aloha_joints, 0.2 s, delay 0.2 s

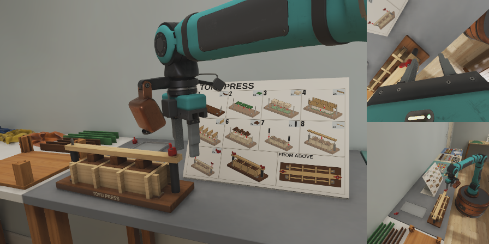R joints -49 15 77 0 87 -88, 554 566 998, 0 0 -100, -69 -73 0, 53. Base. Camera -2 407 1185, 94 27 -22, 26 -96 -7
[-0.855, 0.262, 1.351, 0.002, 1.526, -1.528, 0.48, 0.000, 0.000, 0.000]

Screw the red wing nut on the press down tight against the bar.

[-0.894, 0.311, 1.285, 0.000, 1.545, -1.578, 0.48, 0.000, 0.000, 0.000]
